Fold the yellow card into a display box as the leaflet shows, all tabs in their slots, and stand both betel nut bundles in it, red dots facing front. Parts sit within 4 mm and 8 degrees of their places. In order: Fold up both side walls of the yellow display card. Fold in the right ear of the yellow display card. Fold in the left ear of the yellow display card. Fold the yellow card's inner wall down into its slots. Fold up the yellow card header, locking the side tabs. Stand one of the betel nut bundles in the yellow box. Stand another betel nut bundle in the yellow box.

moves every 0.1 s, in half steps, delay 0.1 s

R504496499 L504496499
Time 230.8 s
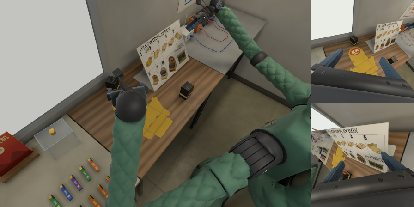C554 R560660517428565475507542590110e696698498 L478632366483558579597495524110e486701249

R504490499 L504490499
R502478499e491482499 L504478499e500478500
R502462499e491466499 L504462499e500462500
R504448499e491456499 L504450499e499452498
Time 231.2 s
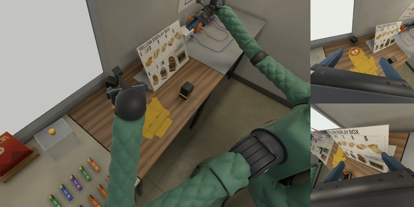C554 R559657517428565475507543590110e696696499 L478629366483558579597495524110e486699249

R506448498e489456499 L504446499e497448499
R504450499e489456499 L504450499e498452501
R502462499e491462499 L502460499e502462499
R502476499e493476498 L502476499e504476499
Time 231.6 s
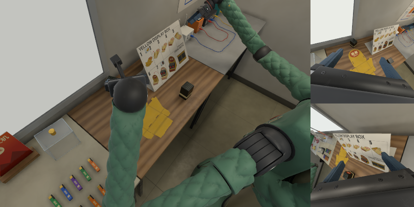C554 R560647517428565475507542590110e696686499 L478618366483558579597495524110e486689249

Re493494498
hold
hold
hold
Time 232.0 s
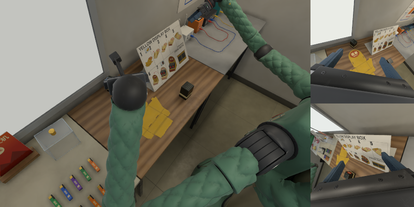C554 R560645517428565475507543590110e696683498 L478617366483558579597495524110e486686249

R503496497
B498502501
B493509503
B486518505
B480525508
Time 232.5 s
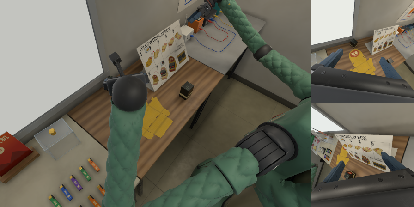C554 R558646516428565474506543590110e694683497 L478617364483559579597496525110e486686246

B474532511
B468540513
B464545514
B461547516
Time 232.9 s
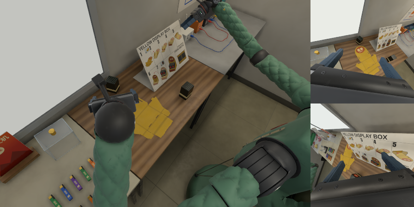C554 R545645495429565472504543590110e682683481 L469617340480558579596495528110e482687224

B459550517
B460550517
B460550517
B462546515
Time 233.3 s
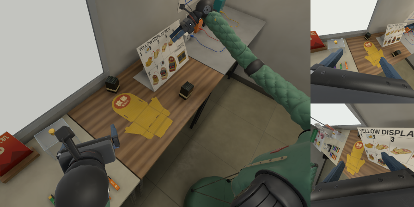C554 R527645463431565469499542591110e664683456 L459617305476558578595495532110e476686189

B465542514
B471536512
B476530510
B482523508
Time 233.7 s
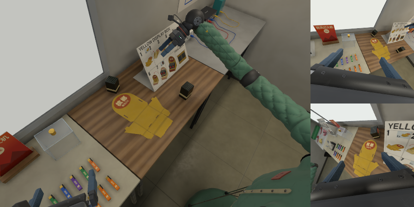C554 R513645435432565466495542591110e651683434 L451617274473558577593495536110e473686160

B490513505
hold
hold
hold
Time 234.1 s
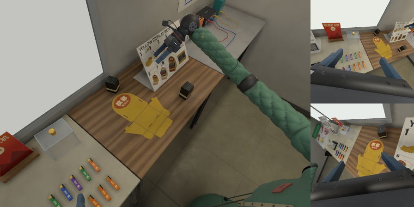C554 R507645425433565465494542590110e646683426 L448617263472558576593495538110e473685149

hold
hold
hold
L504496499
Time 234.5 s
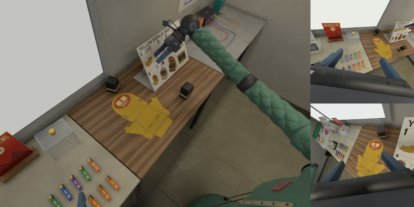C554 R507645425433565465494543590110e645683426 L449617264472558576593495538110e473686149

hold
hold
hold
hold
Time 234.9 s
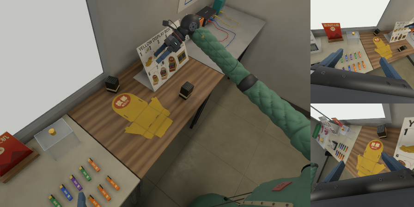C554 R508645426433565465494543590110e645683426 L449617264472558576593495538110e473686149

L504498499
L503500501
L502502506499500498500
L502504508499498498500e496500508
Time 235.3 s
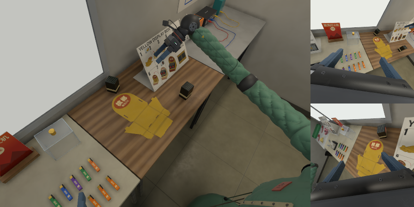C554 R508645425433565465494542590110e645683426 L449617264472558576593495538110e473686149

L503506510499498498500e495504510
L502508512499498496500e494504508
L500512515499498496500e495502510
L501514516501496496500e495504512
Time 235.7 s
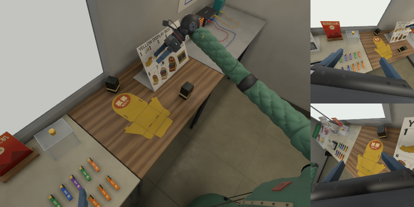C554 R508645426433565465494543590110e645683426 L448619266473560575592493539110e472687151

L501516518500496494500e495506510
L503518522498498494500e493504513
L501520525498496494500e492504515
L503522529498496492500e490506516
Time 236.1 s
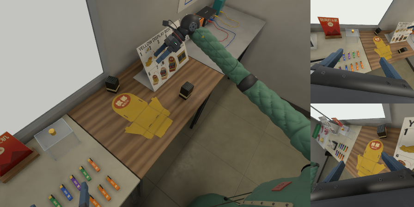C554 R508645425433565465494542590110e645683426 L448624271473561574591490541110e471689154

L503524530498496492500e489506520
L504526532498496492500e489508524
L505528536498496492500e489508524
L506528540498494492500e487506525
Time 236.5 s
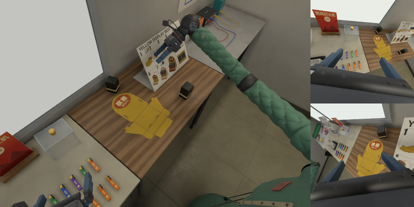C554 R508645426433565465494542590110e645683426 L447630278475564572588485544110e469691158

L508528539498494492500e487506527
L511530543498496492500e486506529
L512530545498496492500e485506534
L514530546498494492500e485504534
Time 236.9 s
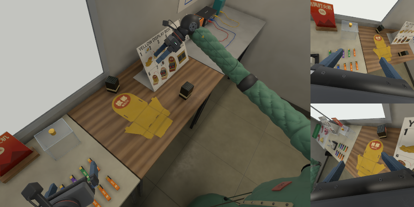C554 R508645425433565465494542590110e645683426 L448637287476567570586481548110e466692164

L517530547496494493500e483502534
L520532550496494493500e482502537
L522532552496494495500e483502539
L524530551496496495500e483502541
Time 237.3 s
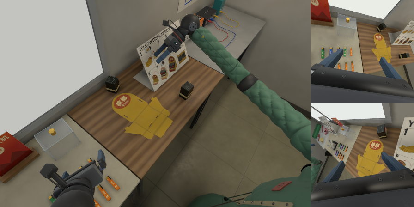C554 R508645425433565465494542590110e645683426 L451645298477571567582477553110e462693171

L527530552496496495500e483502545
L527530552496494495500
L529528552494494495500
L530528551495494497500e482496550
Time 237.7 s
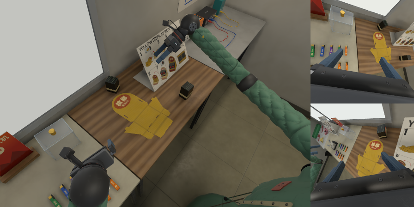C554 R508645425433565465494543590110e645683426 L456652310477574563579476557110e459693180

L533528553496494499500e483494547
L534528550496494499500e483494547
L536526548496494499500e484494549
L538526547496494499500e484492549
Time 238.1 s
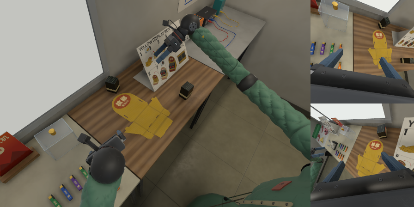C554 R508645426433565465494542590110e645683426 L462659321475577559575477562110e455690189

L536524543496496501500e485490546
L536526541497496503500e486488544
L536526541497494503500e486484550
L535522537497494503500e488482548
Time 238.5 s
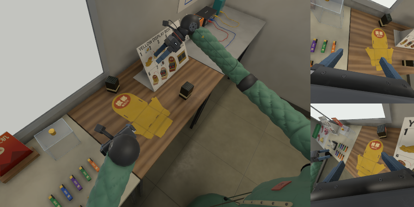C554 R508645425433565465494543590110e645683426 L469666331472579555573480565110e451686198

L533522534497494503500e489480545
L535522533497494505500e488476543
L534522529497494505500e490478543
L531520526495494506500e490478541
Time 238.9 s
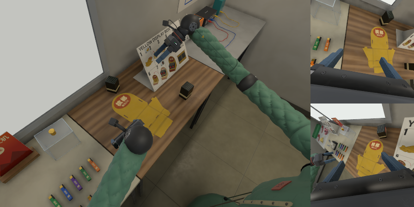C554 R508645426433565465494543590110e645683426 L476672340467579551570484570110e448681207

L528520523496494508500e488474535
L525520520498494507500e492474534
L524518518498494507500e491476532
L522516516498496507500e493472531
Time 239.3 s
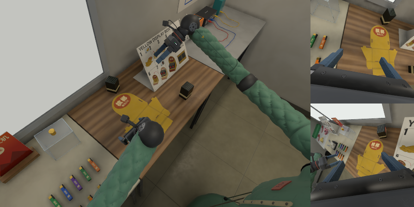C554 R508645426433565465494543590110e645683426 L482677345461579548567489573110e446674215

L519516513498496507500e494474529
L518516511500494506500e496476528
L515514508500494506500e498474528
L513512507500496506500e496472522
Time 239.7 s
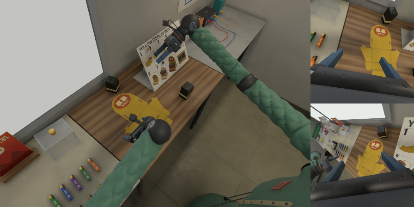C554 R508645426433565465494543590110e645683426 L486682348455577545565494576110e445667220

L512512505500496508500e496472520
L510512505500496508500e499478525
L509508503500496506500e498476520
L506508500500496506500e499480517
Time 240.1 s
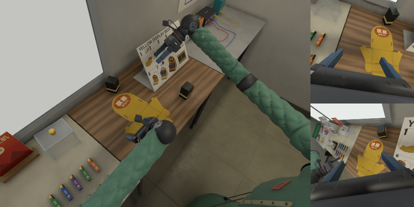C554 R508645426433565465494543590110e645683426 L487685350449574543562497578110e444661224

L506508500500496506500e500480519
L504506501499496504500e498486515
L504506499499498504500e500484513
L504504499499498504500e500486513
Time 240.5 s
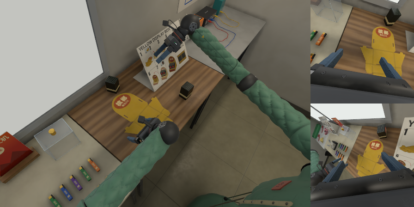C554 R508645425433565465494542590110e645683426 L488688350444572542560500580110e444656227

L504502499499498504500e500492513
L504502499499498504500e500494513
L502502499e502494512
L502500499501498502500e501496510
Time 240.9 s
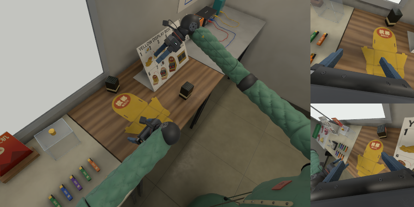C554 R508645425433565465494542590110e645683426 L488689350441570540559502581110e444652228

Le500498506
hold
hold
hold
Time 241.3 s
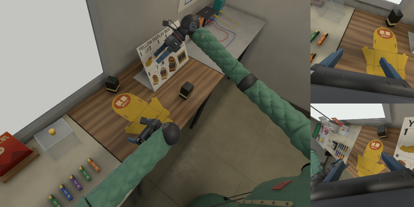C554 R508645425433565465494542590110e645683426 L488690350441570540558502582110e444651229

hold
hold
L506494498
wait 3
R515536493509512501489 L501508502500500500489
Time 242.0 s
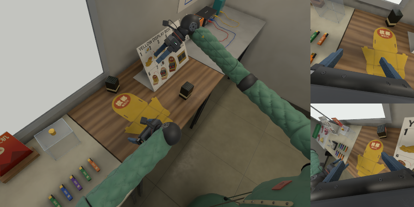C554 R508645425433565465494543590110e645683426 L488689350441570540558502582110e444651229

R526576488516524505478 L497520503501500502478
R531590486518528505500 L497522503
R529590485520528502480e556556491 L497522505500500500489
R529588485521528500500e549552489 L497524503
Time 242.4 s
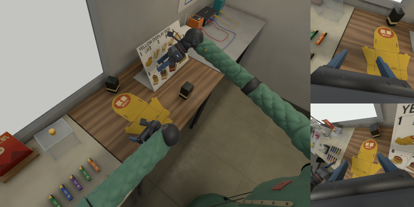C554 R512659423427566482507533594088e657691426 L487693350440569540558503582088e444653229

R531592484521528500489 L495524504500500500489
R533588486520528498500 L495522504e499506504
R533590486519528494489 L497524503500500500489
R533592486519528492500 L497522505
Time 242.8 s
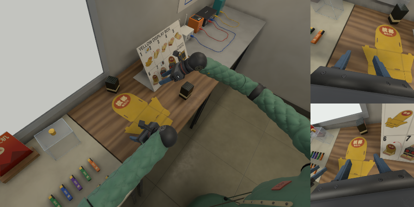C554 R518679420426567508527518594067e669701424 L486699351440570540558503582066e444655228

R533590484519528492489 L497524505500500500489
R531584486516526491500 L497520503
R529572487514522490500 L496518501
R522548489510516493500 L499512503
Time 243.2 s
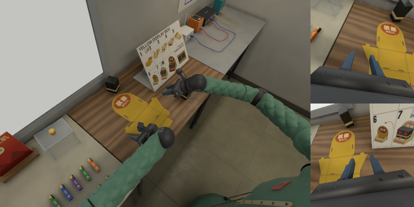C554 R524699417435569532547504588045e675709421 L485705352440570540558503582044e444658229

R513528494505508496500 L501504502
R506510498501504497500
L502498499
hold
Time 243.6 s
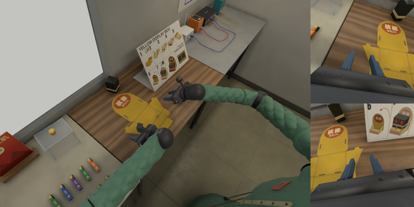C554 R527707416440569540554498584045e675713419 L484707352440570540558503582044e444659229

R504498499
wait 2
R504496499
R504494499
hold
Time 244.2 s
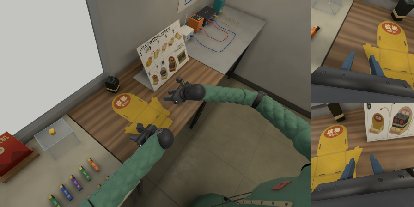C554 R527707416440570540554498584045e675712419 L484707352440570540558503582044e444659229

hold
hold
R501522497 L504520501
R501548496 L507544502
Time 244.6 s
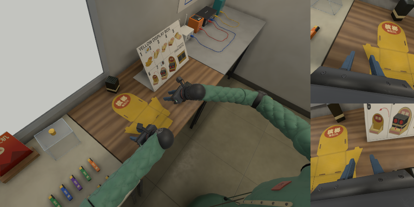C554 R527707416440569540554498584045e675712419 L484707352440569540558502582044e444659229

R499558496 L507556502501500502500e502526514
R499554498 L507554502
R501536497 L505534503
R501520497 L506520500
